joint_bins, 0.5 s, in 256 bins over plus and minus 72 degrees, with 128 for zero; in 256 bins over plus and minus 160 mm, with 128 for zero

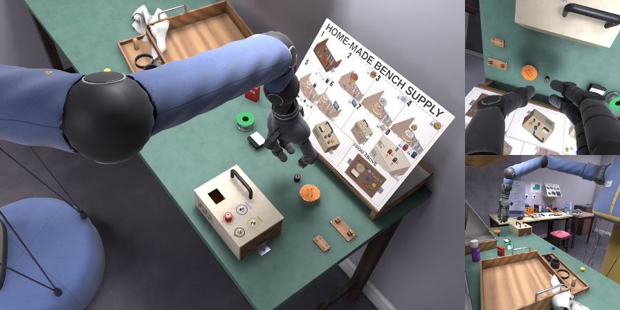R joints 106 35 -125 87 -58 4 18, 922 -301 145, 20 -2 -98, -55 83 -13, 26, tips 0 -25 177, 15 24 179, -15 24 179. Torso joints 751. Base. Camera 608 -993 1159, 13 58 -80, 98 -22 0

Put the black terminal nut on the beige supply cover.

115 113 127 97 122 150 75 44 128 128 128 128 128 128 128 128 128 128 128 128 128
